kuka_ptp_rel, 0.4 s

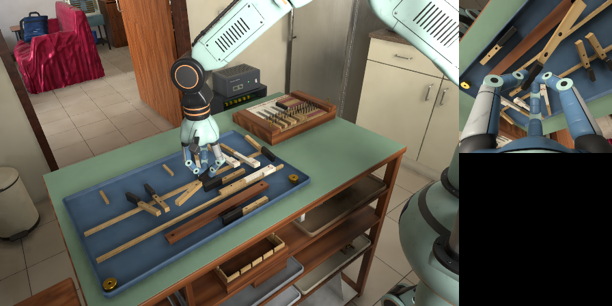R joints -41 42 83 -4 51 20, 430 382 941, -1 1 -100, 92 39 -1, 6, tips 0 -21 146, 6 3 146, -5 2 146. Torso joints 305. Base. Camera -158 684 1415, 70 -45 -55, -57 -82 -5

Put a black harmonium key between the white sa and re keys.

PTP_REL {A1 10.76, A2 -0.89, A3 0.64, A4 0.42, A5 0.70, A6 -27.59}
GRIP(0.0)
